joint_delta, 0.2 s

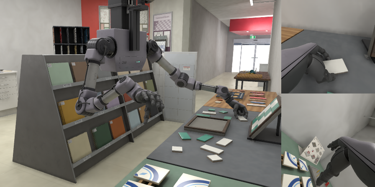R joints 0 20 126 147 55 -155, 547 -352 225, 57 -56 -61, 69 -8 72, 96, tips 15 -12 123, 26 105 124, 5 106 125, -16 106 122, -40 102 103. L joints 25 38 49 55 -40 24, 578 605 12, 36 -45 -82, -70 -71 8, 28, tips 15 -16 124, 23 -73 125, 5 -44 69, -11 -40 61, -27 -38 56. Torso joints 520. Base. Camera 1104 -1034 467, -66 73 -18, 74 67 1

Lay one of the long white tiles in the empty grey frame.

R500501500500501500500 L496499505497502504485t500486498i499511497m500500497r500499497l500500498 B500500500
